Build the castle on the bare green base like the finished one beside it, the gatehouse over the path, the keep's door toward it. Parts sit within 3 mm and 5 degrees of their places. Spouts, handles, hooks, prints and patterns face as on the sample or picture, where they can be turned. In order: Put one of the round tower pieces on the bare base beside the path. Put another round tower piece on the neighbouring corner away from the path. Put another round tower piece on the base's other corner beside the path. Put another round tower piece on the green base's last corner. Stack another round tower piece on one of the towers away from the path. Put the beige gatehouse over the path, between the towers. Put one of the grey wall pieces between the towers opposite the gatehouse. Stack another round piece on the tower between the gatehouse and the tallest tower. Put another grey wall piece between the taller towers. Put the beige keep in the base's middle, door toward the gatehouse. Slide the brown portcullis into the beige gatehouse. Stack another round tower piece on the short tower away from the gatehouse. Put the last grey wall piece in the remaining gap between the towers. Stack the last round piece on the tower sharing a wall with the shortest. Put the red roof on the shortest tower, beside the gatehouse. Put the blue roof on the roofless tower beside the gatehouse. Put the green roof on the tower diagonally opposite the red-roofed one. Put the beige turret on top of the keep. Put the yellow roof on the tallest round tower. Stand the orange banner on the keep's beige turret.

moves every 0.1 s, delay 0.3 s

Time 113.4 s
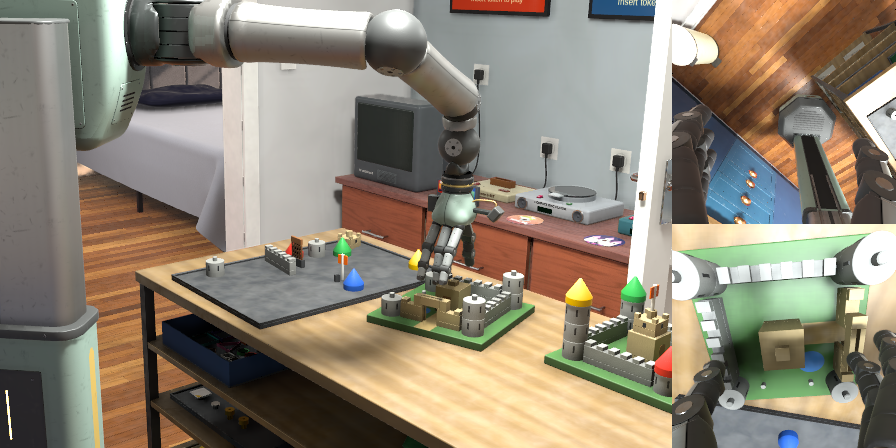C515 R558626642500600500442500418117t500433647i523586641m500568649r477586641e522519588 L330546735500600500599500489126t500576645i523426647m500426647r477426647e279462681

R496498503t500505500m500495500
R491497507500501500500t500508500i500501499m500491500
R482498514500502500500t500510500m500490500r500501499e501505505
R474498522500503500500t500510500m500489500
R467498529500503501500t500509500m500489500
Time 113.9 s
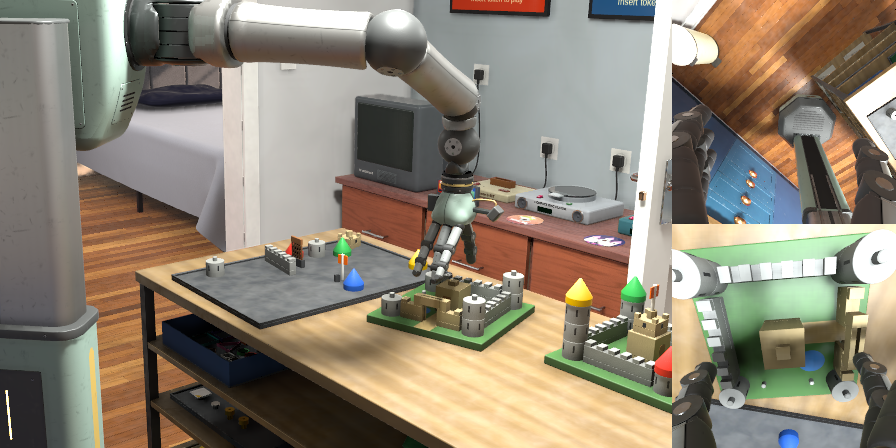C515 R558625643500600500442500418126t500426645i523602630m500573647r477601630e522519588 L330545735500600500599500489126t500576645i523426647m500426647r477426647e279462681

R463499532499504501500t500507500m500489500
R461499534499504500500t500506499m500489499
R461499535500504500500t500506499m500489500
R460499535500504501500t500507499m500489500
R460499534500505501500t500508499m500488500
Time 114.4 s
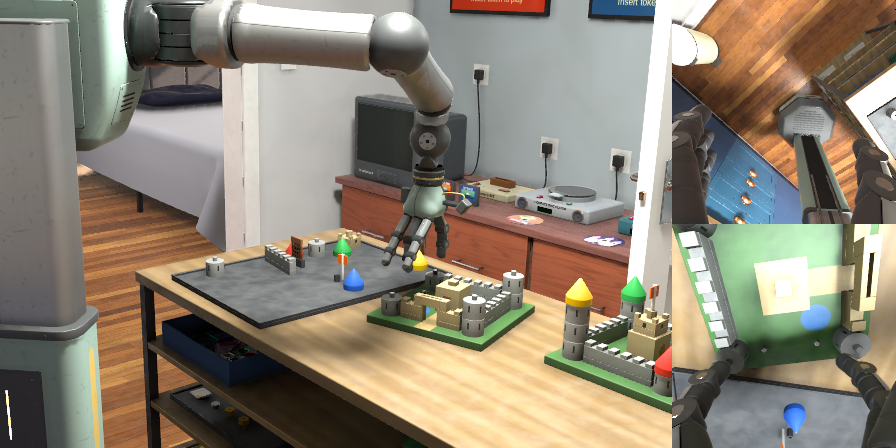C515 R543625656499600499438498422098t500440646i523602629m500555647r477602629e524520594 L330545735500600500599500489126t500576645i523426647m500426647r477426647e280462681

R459499535500505501500t500509500m500488500
R460499535500504501500t500509500m500488500
R461498534500504501500t500509500m500488500
R460498535500504501500t500509500m500488500e496498546
R460499535499504501500t500509500m500488500
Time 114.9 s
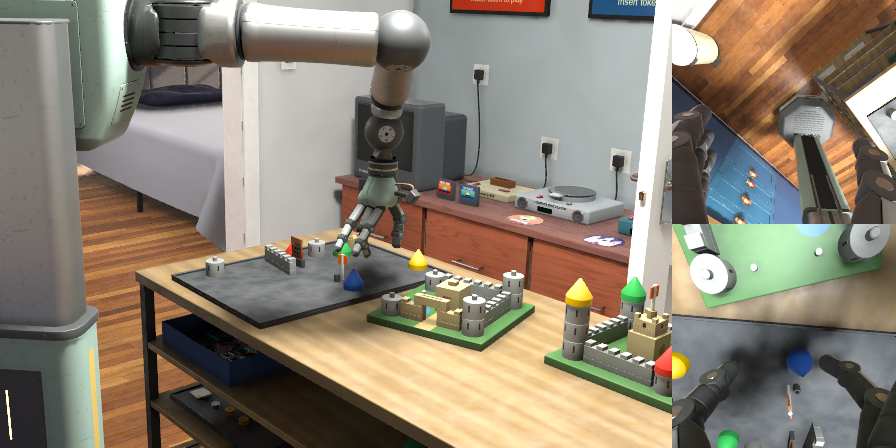C515 R522625676499600498431498427072t500449645i523602629m500539647r477602629e526520612 L330545735500600500599500489126t500576645i523426647m500426647r477426647e280462681

R461498535500504501500t500510500m500490500
R461499533500505501500t500511500m500495500
R461499534500505500500t500512500m500496500
R464499530500504500500t500512500
R468499527500503501500t500512500
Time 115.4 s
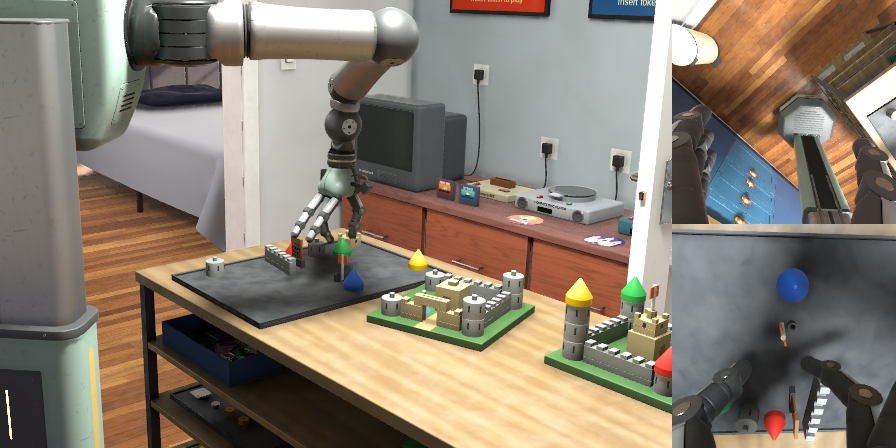C515 R502625696497600497426496433043t500461645i523602629m500522647r477602629e524519635 L330546735500600500599500489126t500576645i523426647m500426647r477426647e279462681

R474500522500502501500t500502499m500495498
R480502516500502500500t500508497i500496504m500485494r500496503
R488503509t500502500i500501500m500501500r500501500e490499517
R494504504t500504501e494499509
R498502502i500501499m500508503r500502499
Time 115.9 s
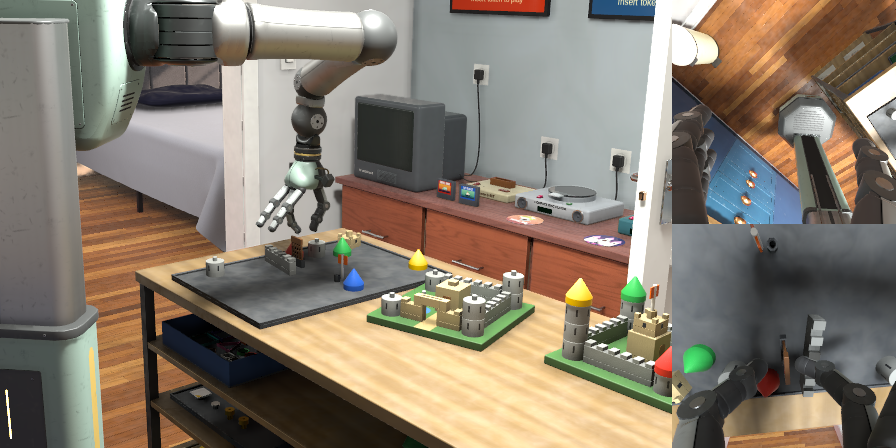C515 R484625712496600496422495438024t500476645i523602629m500518646r477602629e516521655 L330546735500600500599500489126t500576645i523426647m500426647r477426647e279462681

Rt500502499m500497499r500499501
Rt500508497i500497502m500486495r500494505
Rt500501500i500502498m500501500r500499500
Rm500506502r500501499
Ri500504496m500509503
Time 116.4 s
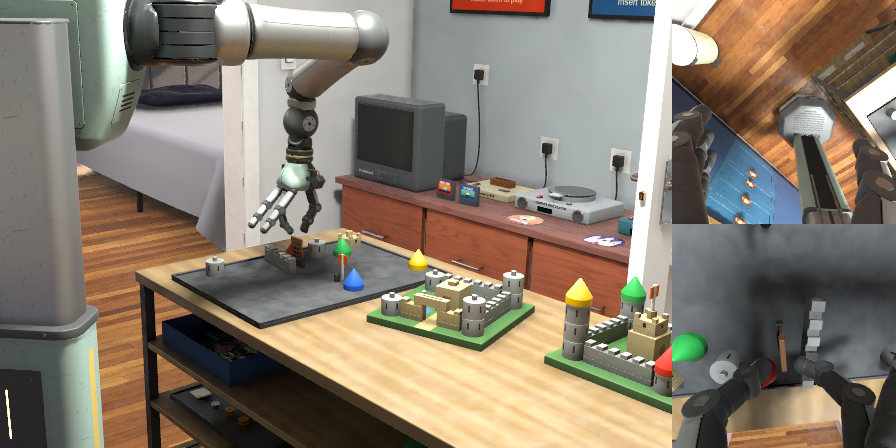C515 R481627715496600497421495439020t500479645i523601631m500517646r477603629e513521660 L330546735500600500599500489126t500576645i523426647m500426647r477426647e279462681

Ri500504496
hold
hold
hold
hold
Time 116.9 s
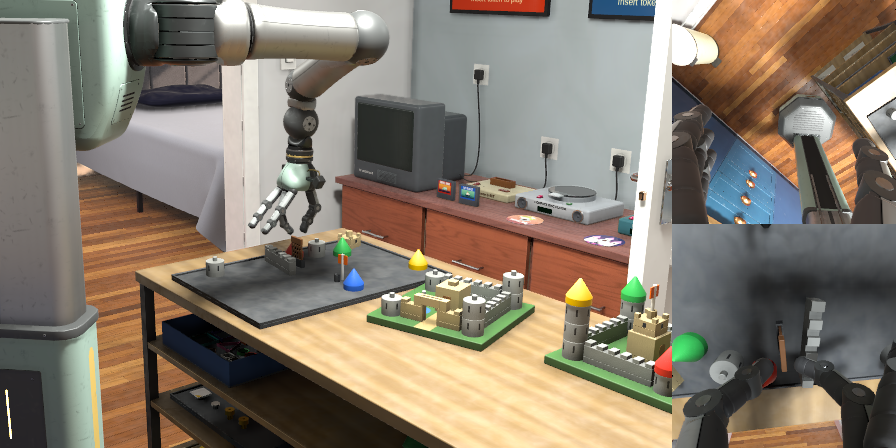C515 R481627715496600497421495439019t500481645i523599632m500518646r477602629e513521659 L330546735500600500599500489126t500576645i523426647m500426647r477426647e279462681

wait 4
R499502499
R499505499500500501500
R499508499
R500509499t500501500i500504497m500499500
R500508499t500505500m500496500
R499505499
R499501499m500496500
Rt500505500m500495500
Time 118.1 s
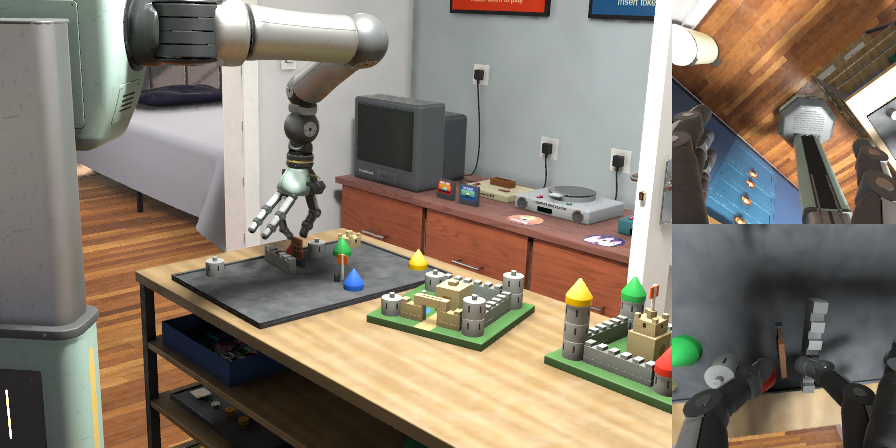C515 R481630715495600496421494439019t500481645i523599632m500518646r477602629e513523660 L330546735500600500599500489126t500576645i523426647m500426647r477426647e279462681

Rt500504500
Rt500504500m500495500
Rt500504500m500495500
Rt500504500m500495500
Rt500502499m500496498
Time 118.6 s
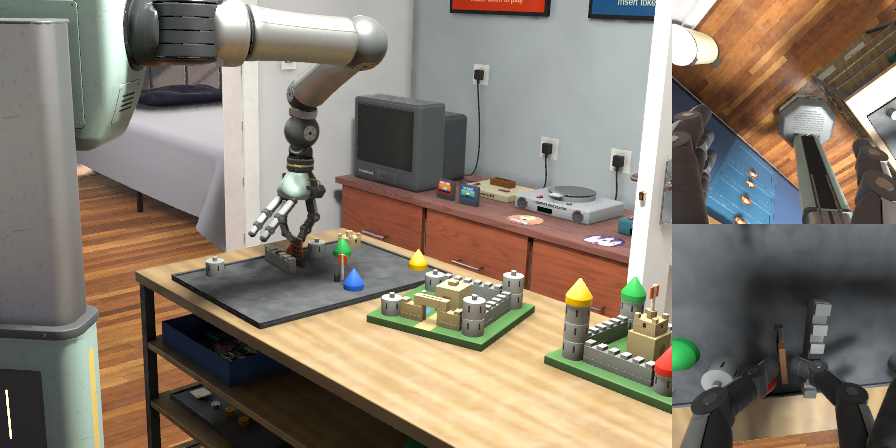C515 R481632715495600496421494439008t500486645i523603629m500512646r477602629e513523660 L330546735500600500599500489126t500576645i523426647m500426647r477426647e279462681

Rt500505497i500497503m500491495r500496503
Rt500509495i500494505m500485492r500494505
Rt500510495i500494505r500494505
Ri500494505m500485493r500494505
R500500498i500494505r500494505
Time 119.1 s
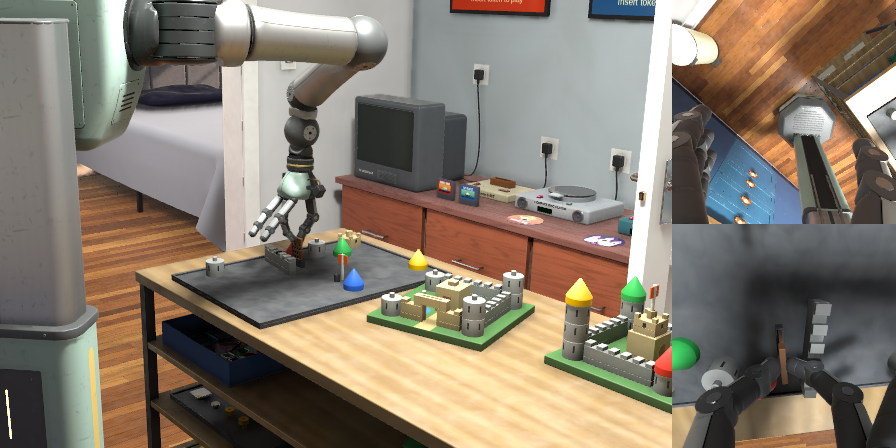C515 R481632715495600496421494439002t500489645i523602630m500508646r477600631e513523660 L330546735500600500599500489126t500576645i523426647m500426647r477426647e279462681

Ri500494505r500493505
Ri500494504r500493504
Ri500496503r500493504
Ri500497502r500493504
R499496499i500496502r500493504
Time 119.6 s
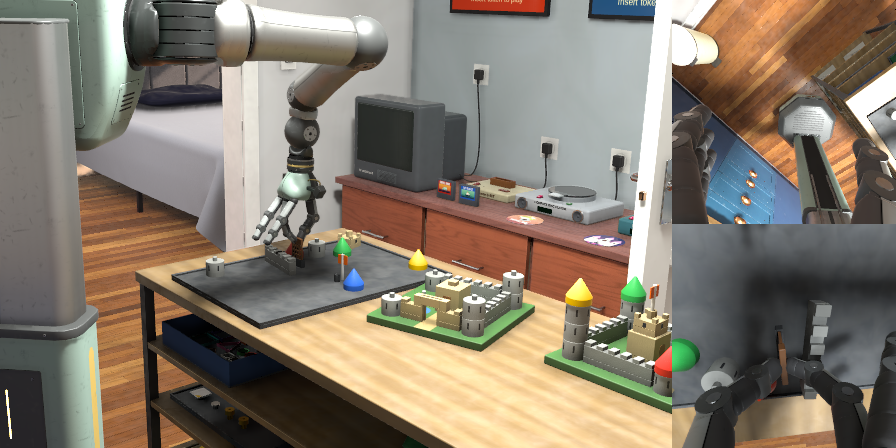C515 R481632715495600496421494439001t500490644i523592638m500508646r477591638e513523660 L330546735500600500599500489126t500576645i523426647m500426647r477426647e279462681

R499491499i500499501r500493504
R501484497i500498501
R503477493500499500500i500497502r500497501
R509475484500498500500i500498501
R517477473500498500500
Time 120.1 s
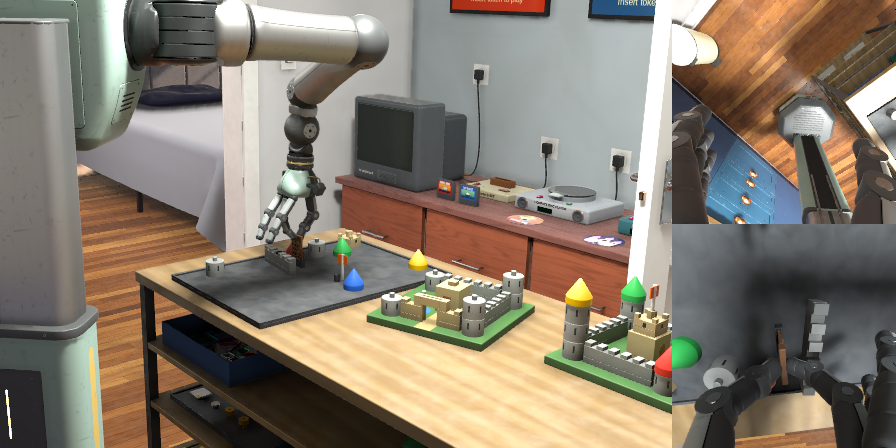C515 R481630715495600497421494439001t500490644i523588641m500508646r477581644e513523660 L330546735500600500599500489126t500576645i523426647m500426647r477426647e279462681

R524482463500497500500i500499500r500499500
R528486457499496500500
R529490455499496500500i500497501
R528493455499496501500i500496502
R529493454499496501500
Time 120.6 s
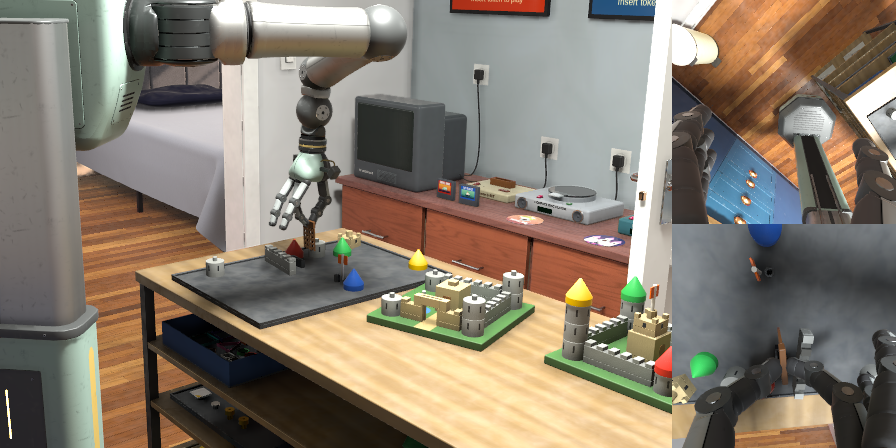C515 R489618702495600497424494436001t500490644i523585642m500508646r477578645e520518646 L330546735500600500599500489126t500576645i523426647m500426647r477426647e279462681

R529493454500495500500i500496502
R529494453500495500500
R528494454499496500500
R529493454499496500500
R528493454500496500500
